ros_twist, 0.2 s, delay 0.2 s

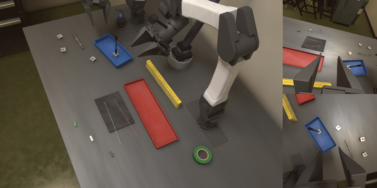R 282 -211 130, 5 31 -95, 99 -14 1, 50. L 230 13 179, 78 4 -62, 4 -100 -1, 50. Camera 560 558 858, -32 -45 -83, -89 45 10

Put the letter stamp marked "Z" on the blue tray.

finished: true
